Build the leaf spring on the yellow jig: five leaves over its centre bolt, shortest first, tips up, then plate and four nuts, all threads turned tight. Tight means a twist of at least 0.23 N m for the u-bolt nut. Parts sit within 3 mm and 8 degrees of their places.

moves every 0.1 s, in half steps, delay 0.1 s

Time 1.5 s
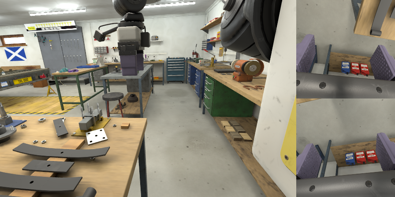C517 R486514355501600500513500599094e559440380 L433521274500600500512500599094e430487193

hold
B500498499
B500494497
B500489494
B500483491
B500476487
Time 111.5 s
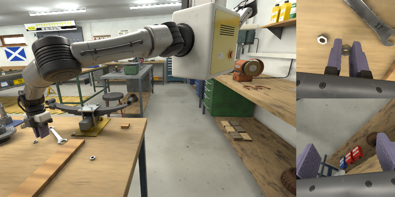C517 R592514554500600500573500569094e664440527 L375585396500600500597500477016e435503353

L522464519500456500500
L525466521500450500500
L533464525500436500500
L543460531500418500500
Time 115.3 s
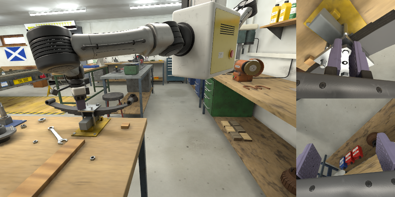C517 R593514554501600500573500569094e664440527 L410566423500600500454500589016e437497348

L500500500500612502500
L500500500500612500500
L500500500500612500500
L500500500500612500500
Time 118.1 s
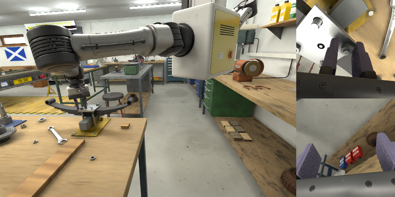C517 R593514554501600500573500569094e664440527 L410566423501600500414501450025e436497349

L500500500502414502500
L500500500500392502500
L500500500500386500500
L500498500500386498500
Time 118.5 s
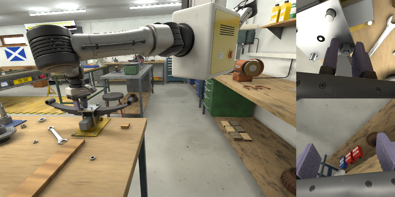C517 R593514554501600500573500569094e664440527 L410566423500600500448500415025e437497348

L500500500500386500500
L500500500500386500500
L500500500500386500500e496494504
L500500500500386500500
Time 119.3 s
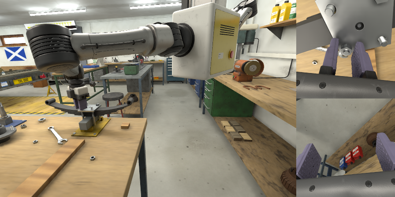C517 R593514554500600500573500569094e664440527 L410566423500600501587500451025e437497348

L498500500500386500500
L500500500500386500500
L500500500500386498500
L500500500500386498500
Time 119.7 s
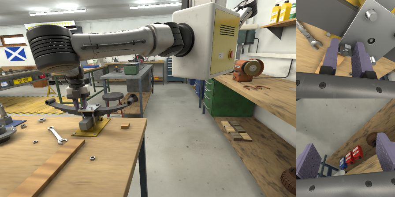C517 R593514554501600500573500569094e664440527 L410566423500600501596500530025e437497348

L500500500500386500500
L500500500498386500500
L500500500500386500500
L500500500500386500500
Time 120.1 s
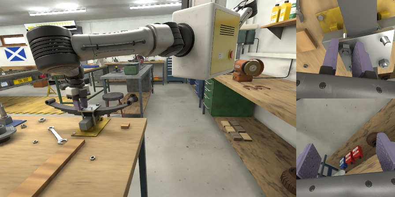C517 R593514554501600500573500569094e664440527 L410566423500600500545500589025e437498348

L500500500500386500500e496494504
L500500500500386498500
L500498502500386500500
L500500500500386500500
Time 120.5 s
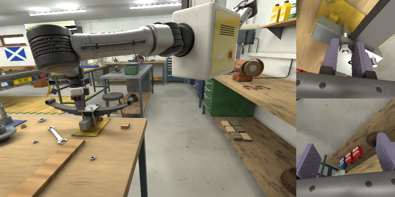C517 R593514554501600500573500569094e664440527 L410566423500600500467500594025e437497349

L500500500500392500475
L500500500500430500500
L500500500500472500500
hold
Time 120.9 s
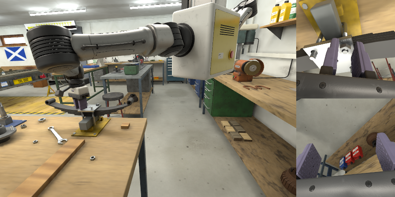C517 R593514554500600500573500569094e664440527 L410566423500600500414500551020e437497348

hold
hold
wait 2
L500502500500544500500
L500502500500590500500
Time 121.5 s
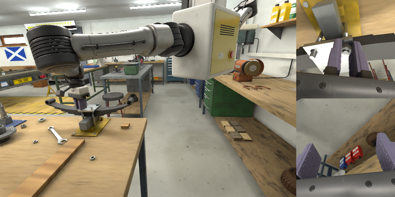C517 R593514554501600500573500569094e664440527 L410566423500600500413500550016e437497348

L500502500502612500500
L500502500502614500500
L500502502500614500500
L500502502500616500500
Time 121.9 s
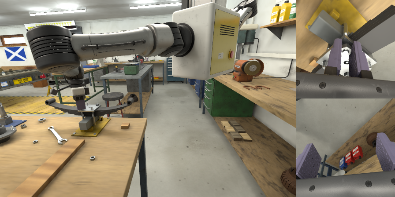C517 R593514554500600500573500569094e664440527 L410566423500600500465500594016e437497348

L500502502500616500500
L500502500500614500500
L500502500502614500500
L500502502502614500500e498494500
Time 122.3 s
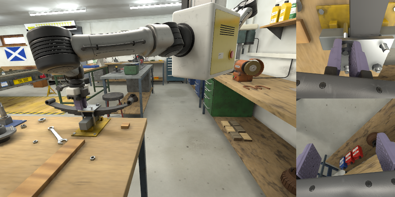C517 R592514554500600500573500569094e664440527 L410566422500600500544500590016e437498348

L500502502502614500500
L500502502500614500500
L500502502500614500500
L500502502500614500500
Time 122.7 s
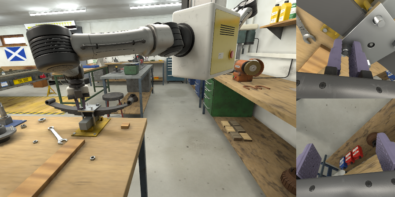C517 R593514554501600500573500569094e664440527 L410566422501600500595499531016e437497348

L500502502502614500500
L500502502502614500500
L500502502502614500500
L500502502502616502500
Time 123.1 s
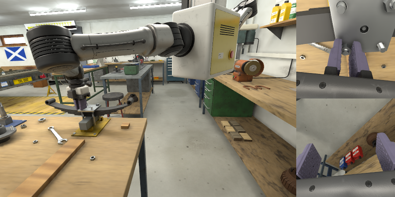C517 R593514554500600500573500569094e664440527 L410566422501600500588499453016e437497348

L500502502502616502500
L500502502500614500500
L500502502500614500500
L500502502502614500500e498494500
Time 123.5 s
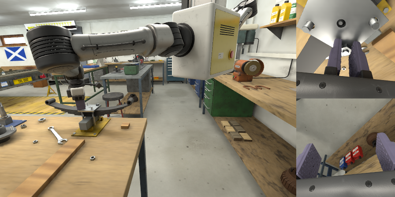C517 R593514554500600500573500569094e664440527 L410566423500600500527500404016e437498348

L500502502502614500500
L500502502502614500500
L500502500502614500500
L500502500502608500510
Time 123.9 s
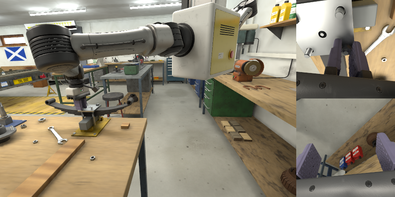C517 R593514554500600500573500569094e664440527 L410566423501600500449500414016e437497349

L500502500500570500509
L500500502500528500500
L500500502
L500500500502492500500
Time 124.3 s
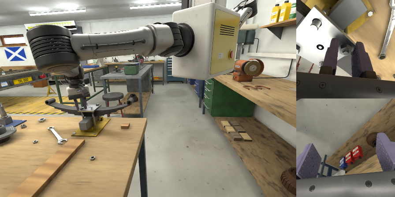C517 R593514554501600500573500569094e664440527 L410566423500600500414500450025e437497349

L500500498500454500500
L500500498500414500500
L500500500500390500500
L500500502500386500500
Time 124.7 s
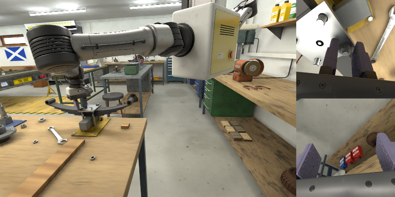C517 R593514554500600500573500569094e664440527 L410566423500600500432500427025e437497348

L500500500500386500500
L500500500500386500500
L500500500500386500500e496494504
L500500500500386498500
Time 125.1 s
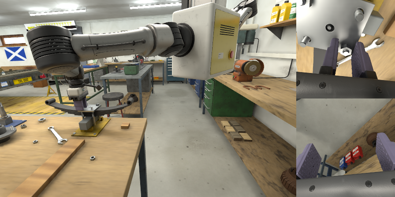C517 R593514554501600500573500569094e664440527 L410566423500600501506501400025e437498348

L498498500500386500500
L500500498500386500500
L502502500500386500500
L500500502500386498500
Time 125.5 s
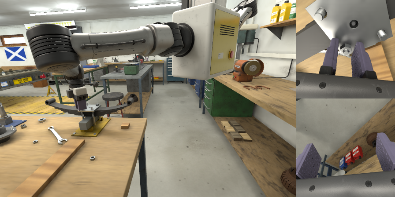C517 R593514554500600500573500569094e664440527 L410566422500600500576500435025e437497348

L500500502500386498500
L500500500500384500500
L500500500500386500500
L500500498500386498500
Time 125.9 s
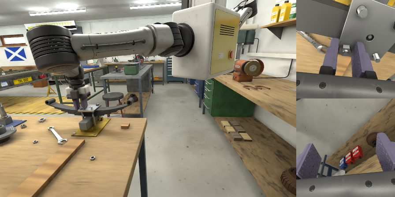C517 R593514554500600500573500569094e664440527 L410566423500600501600500510025e437497348

L500500500500386498500
L500500500498386500500
L500500500498386500500
L500500500500386500500
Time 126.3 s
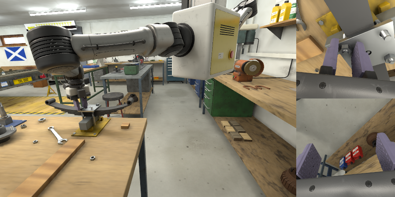C517 R593514554501600500573500569094e664440527 L410566423500600500562500579025e437498348

L500500500500386500500e498494500
L500500500500386500500
L500498500500386500500
L500500500500386500500
